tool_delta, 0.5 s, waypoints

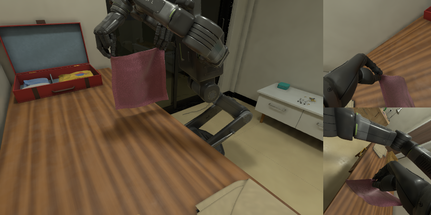R 5 158 799, -21 97 -13, 51 0 -86, 0, tips 14 38 126, 22 53 126, 4 51 128, -12 47 121, -27 49 109. L -196 158 673, 4 100 3, 79 -5 62, 0, tips 11 -37 126, 24 -48 125, 7 -54 127, -10 -43 56, -22 -42 51. Base. Camera 471, 0 51 86, 100 0 0

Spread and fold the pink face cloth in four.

R515498547488500503500t501518494i499491497m501492496r500500500l500501500 L502499549501494500500t506481494i498504498m499509495r500500500l500500500
